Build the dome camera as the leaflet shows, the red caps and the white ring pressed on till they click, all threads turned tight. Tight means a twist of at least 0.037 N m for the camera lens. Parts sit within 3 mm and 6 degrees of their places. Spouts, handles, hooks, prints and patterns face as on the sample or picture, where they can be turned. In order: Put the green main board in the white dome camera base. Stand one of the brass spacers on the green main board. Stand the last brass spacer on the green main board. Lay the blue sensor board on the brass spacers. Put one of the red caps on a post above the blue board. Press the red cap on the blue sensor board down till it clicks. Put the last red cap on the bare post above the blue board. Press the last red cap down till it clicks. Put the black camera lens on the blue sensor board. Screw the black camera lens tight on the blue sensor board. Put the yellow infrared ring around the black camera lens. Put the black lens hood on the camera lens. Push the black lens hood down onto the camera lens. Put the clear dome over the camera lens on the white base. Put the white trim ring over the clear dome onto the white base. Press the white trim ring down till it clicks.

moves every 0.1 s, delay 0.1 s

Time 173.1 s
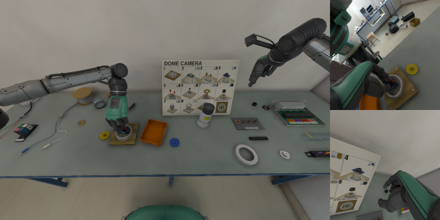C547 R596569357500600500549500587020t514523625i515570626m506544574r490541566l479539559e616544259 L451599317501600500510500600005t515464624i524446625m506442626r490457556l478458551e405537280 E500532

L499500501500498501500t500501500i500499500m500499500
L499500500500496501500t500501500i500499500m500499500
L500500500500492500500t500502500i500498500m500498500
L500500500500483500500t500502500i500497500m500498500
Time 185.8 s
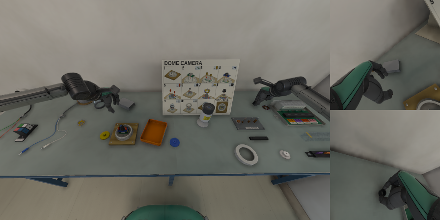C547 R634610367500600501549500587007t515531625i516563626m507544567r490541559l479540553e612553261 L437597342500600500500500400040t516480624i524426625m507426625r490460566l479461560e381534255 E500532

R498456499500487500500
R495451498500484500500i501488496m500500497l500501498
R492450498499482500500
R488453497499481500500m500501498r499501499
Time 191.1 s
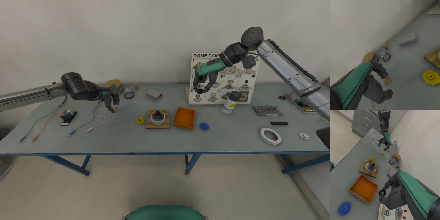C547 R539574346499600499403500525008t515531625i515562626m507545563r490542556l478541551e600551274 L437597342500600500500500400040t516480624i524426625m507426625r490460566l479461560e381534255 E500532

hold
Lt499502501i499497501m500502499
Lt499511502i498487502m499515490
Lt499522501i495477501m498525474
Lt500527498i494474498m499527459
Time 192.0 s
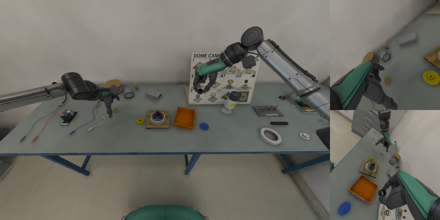C547 R539574346499600499403500525008t515531625i515562626m507545563r490542556l478541551e601551274 L437597342500600500500500400071t515512623i518396625m506456576r490460566l479461560e381534255 E500532

L500500500t501499500i498502500
L496504504t500494501i498508501
L492510510t500488501i499511501
L487516516500501500500t500486500i500514497
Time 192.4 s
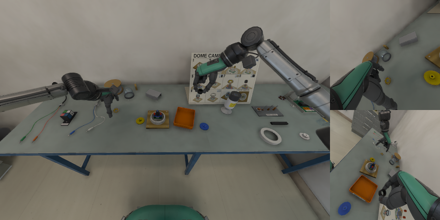C547 R539574346499600499403500525008t515531625i515562626m507545563r490542556l478541551e601551274 L436599345500600500500500400061t515506624i515403625m506456575r490460566l479461560e381534256 E500532

L483520520t500487495i500513491
L485518518t500488489i500513485
L489513513t501488484i501511486
L494506506t501491487i501508491
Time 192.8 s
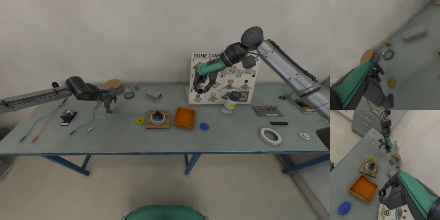C547 R539574346499600499403500525008t515531625i515562626m507545563r490542556l478541551e601551274 L430607352500600500500500400035t516488614i515421611m506456575r490460566l479461560e384537259 E500532

L498501502i501503496
Lt500497497i500502499
Lt500497499i500501500
Li501504499m500500499r500500499
Lt500500499i500501500r499500500
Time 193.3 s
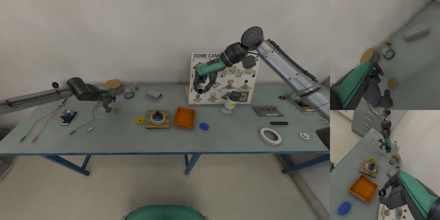C547 R539574346499600499403500525008t515531625i515562626m507545563r490542556l478541551e601551274 L429607352500600500500500400026t516482607i516426608m506456575r490460566l479461560e384537259 E500532

Lt500499500r500500501
Lr500500501
Li500499500
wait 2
L500502500
L501504500
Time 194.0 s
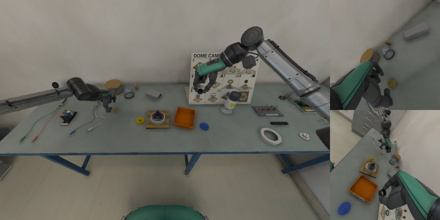C547 R539574346499600499403500525008t515531625i515562626m507545563r490542556l478541551e601551274 L429607353500600500500500400024t516480607i516426607m506456574r490460566l479461560e384537259 E500532

L501505501500501499500
L501505501
L501505501
L501505501
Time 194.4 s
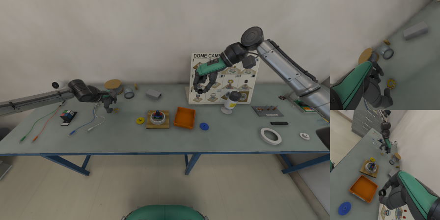C547 R539574346499600499403500525008t515531625i515562626m507545563r490542556l478541551e601551274 L430610353501600500499500400024t516480607i516426607m506456574r490460566l479461560e384538259 E500532

L501505501
L501505500
L500505500
L500505499
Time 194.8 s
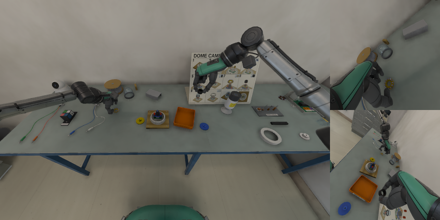C547 R539574346499600499403500525008t515531625i515562626m507545563r490542556l478541551e601551274 L430612353500600500499500400024t516480607i516426607m506456574r490460566l479461560e385539260 E500532

L500505499
L500505500
L500505500
L500505500
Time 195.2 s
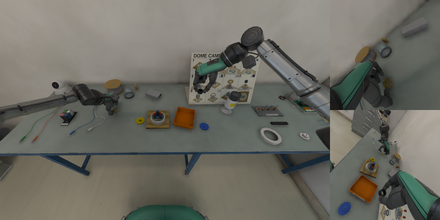C547 R539574346499600499403500525008t515531625i515562626m507545563r490542556l478541551e601551274 L430615353501600500499500400024t516480607i516426607m506456574r490460566l479461560e385540260 E500532

L500505500
L500505500
L500504499
L500503499
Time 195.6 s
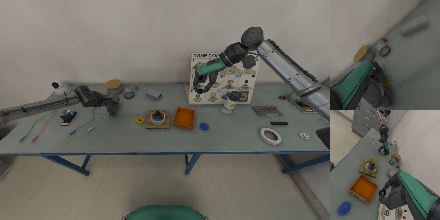C547 R539574346499600499403500525008t515531625i515562626m507545563r490542556l478541551e601551274 L430617353500600500499500400024t516480607i516426607m506456574r490460566l479461560e385540261 E500532

L500503500
L500503500
L501503500
L500503500
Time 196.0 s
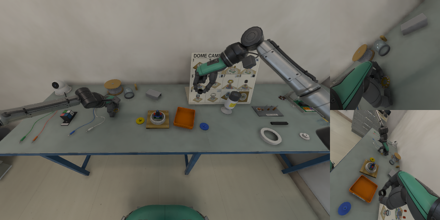C547 R539574346499600499403500525008t515531625i515562626m507545563r490542556l478541551e601551274 L430618353501600500499500400024t516480607i516426607m506456574r490460566l479461560e386541261 E500532

L500502500
L500499499
hold
hold
L500500500
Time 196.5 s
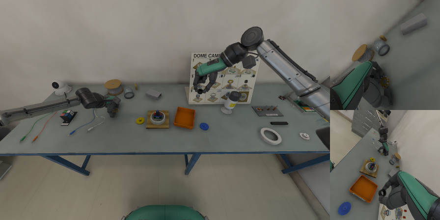C547 R539574346499600499403500525008t515531625i515562626m507545563r490542556l478541551e601551274 L430618353500600500499500400024t516480607i517426607m506456574r490460566l479461560e386541261 E500532

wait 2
L500499500t501496500i501505500
L500499501
L500499501500499501500
Lt500497500i500505501
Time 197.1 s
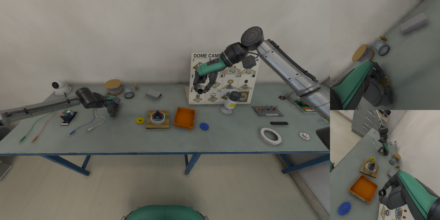C547 R539574346499600499403500525008t515531625i515562626m507545563r490542556l478541551e601551274 L430618353500600500499500400019t517477607i517430607m506456574r490460566l479461560e386541261 E500532

L500499500500500500500t500501500i500501500r500500499
Lt500499499i500502499m500501498r500500497l500499498
Lm500500497l500500497
Lt500496499i500503499m500500497r500500497
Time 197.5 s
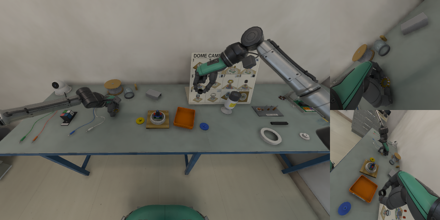C547 R539574346499600499403500525008t515531625i515562626m507545563r490542556l478541551e601551274 L430618353500600500499500400018t517477606i517431607m506456572r490460564l479461558e386541261 E500532

Lm500500497r500500497l501500497
Lm500500497r500500497
Li501504499m500500497
Lm500500497r500499498l500499499
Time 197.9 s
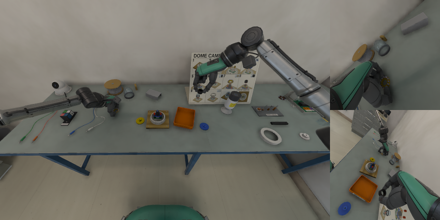C547 R539574346499600499403500525008t515531625i515562626m507545563r490542556l478541551e601551274 L430618353500600500499500400018t517476606i517431608m506456569r490460561l479461555e386541261 E500532

L500499499
L500491499
L503482499
L515476496500501500500
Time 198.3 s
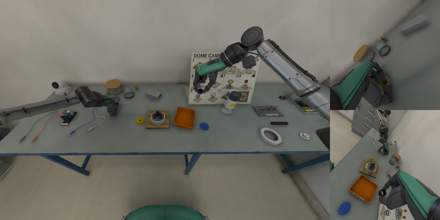C547 R539574346499600499403500525008t515531625i515562626m507545563r490542556l478541551e601551274 L430615353500600500499500400018t517476607i517431608m506456567r490459560l479460554e385540261 E500532

L528475492499502500500
L539479489499503500500
L545482488500504500500e508496511
L547486487500504500500e511494515
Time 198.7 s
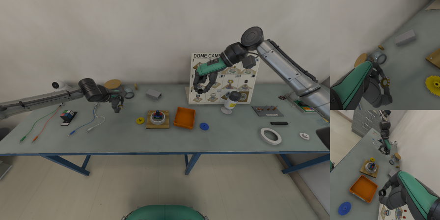C547 R539574346499600499403500525008t515531625i515562626m507545563r490542556l478541551e601551274 L445605349500600500495500400017t517476607i517431608m506456567r490459560l479460554e387538263 E500532

Ri502490497r500501499l500501500 L548488486500504500500
L548489486500504500500
L548488487500504500500
L547489486499504500500
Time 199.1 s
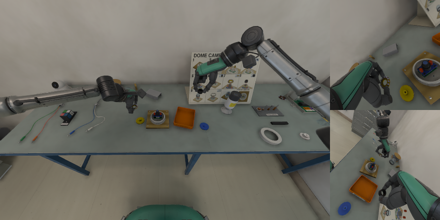C547 R539574346499600499403500525008t515531625i516562626m507545563r490543556l478542551e601551274 L466600343500600500489500401017t517476607i517431608m506456567r490459560l479460554e393537271 E500532

L547489486499504499500e522497519
L545491487500503499500e523496519
L541494488500503500500
L530500491
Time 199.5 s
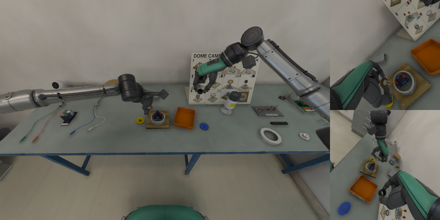C547 R539574346499600499403500525008t515531625i516562626m507545563r490543556l478542551e600551274 L485597338500600500484500401017t517476607i517431608m506456567r490459560l479460554e403536279 E500532

L519502495
L508503497
hold
hold
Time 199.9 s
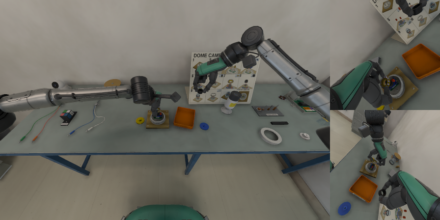C547 R539574346499600499403500525008t515531625i516562626m507545563r490543556l478542551e601551274 L490598336500600499484499401017t517476607i517431608m506456567r490459560l479460554e407537281 E500532

hold
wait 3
L501502502502501500500
L502504504503502500500
hold
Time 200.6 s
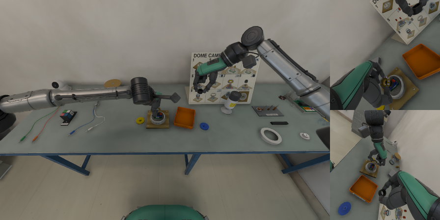C547 R539574346499600499403500525008t515531625i516562626m507545563r490543556l478542551e601551274 L490599337500600502482502402017t517476607i517431608m506456567r490459560l479460554e407538281 E500532

hold
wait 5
L499500500
L499501500
hold
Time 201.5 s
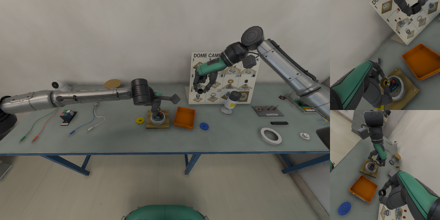C547 R539574346499600499403500525008t515531625i516562626m507545563r490543556l478542551e601551274 L490599338500600502482502402017t517476607i517431608m506456567r490459560l479460554e407538281 E500532

Rt502512497 L500501499
L500502499
L500502500
L500502500
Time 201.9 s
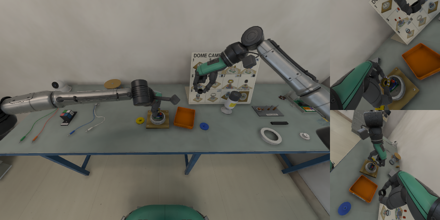C547 R539574346499600499403500525008t516531625i516563626m507545563r490543556l478542551e601551274 L490600338500600502482502402017t517476607i517431608m506456567r490459560l479460554e407539281 E500532

L500502499
L500503499
L500504500
L500504500
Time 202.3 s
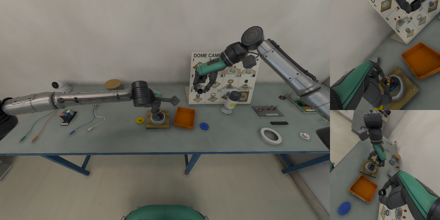C547 R539574346499600499403500525008t516531625i516563626m507545563r490543556l478542551e601551274 L490601337500600502482502402017t517476607i517431608m506456567r490459560l479460554e407539281 E500532

L500504500
L500504500
L500504500
L500503499
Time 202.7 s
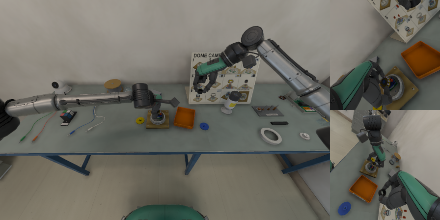C547 R539574346499600499403500525008t516531625i516563626m507545563r490543556l478542551e601551274 L490603338500600502482502402017t517476607i517431608m506456567r490459560l479460554e407540281 E500532

L500503499
hold
L500502500
hold
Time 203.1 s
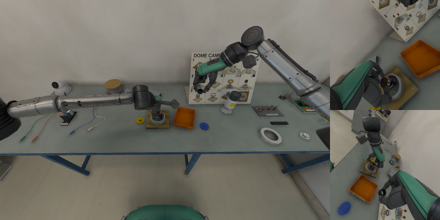C547 R539574346499600499403500525008t516531625i516563626m507545563r490543556l478542551e601551274 L490604338500600502482502402017t517476607i517431608m506456567r490459560l479460554e407541281 E500532

hold
hold
Lt500499500i500502499
L500499500t500500501i500501500
Lt500501500i500499500
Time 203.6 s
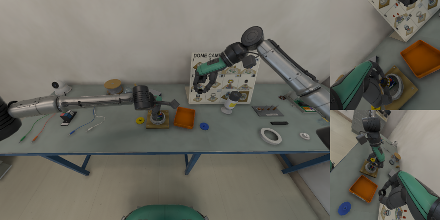C547 R539574346499600499403500525008t516531625i516563626m507545563r490543556l478542551e601551274 L490604338500600502482502402018t517476607i517431608m506456567r490459560l479460554e407541281 E500532

L500498500t500502500i500498500
L500491499t500503500i500497500
R498500499 L500482499500499500500t500503500i500497500e500489501
R491503498 L500473500t499508502i499492501m500500503r500500502l500500502e500484501
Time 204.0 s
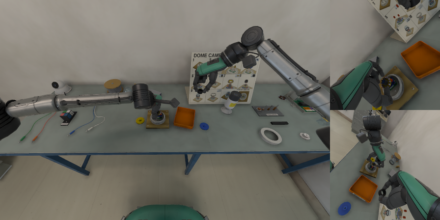C547 R538574346499600499403500525008t516531625i516563626m507545563r490543556l478542551e601551274 L490601337500600502483502402022t517479607i517428608m506456567r490459560l479460554e407539281 E500532

R481508497 L500465501500498500500t498512509i498487509m500500505r500500503l500501503
R469513495 L498457502499496500500t498514515i498485516m500500506r500500503l500502503
R459517493 L496451504499495500500i499490513l500501503
R454519492500501500500 L493449507499494500500t500505507i500496506m500500503r500500502e500477500
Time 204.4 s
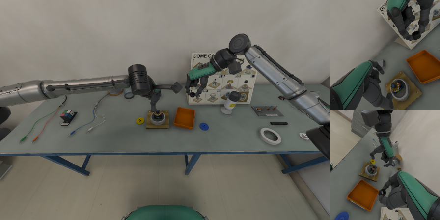C547 R526579344499600499403500525008t516531625i516563626m507545563r490543556l478542551e596554276 L489583339500600501488501401045t515494621i515411623m506456573r490459563l478462558e406532281 E500532

R452519492 L488451511500493500500
R451519492 L480462520500493500500r500500502l501500501
R452520492501501500500 L472476528499493500500t500501501
R455519492 L467496533499492500500t500501500
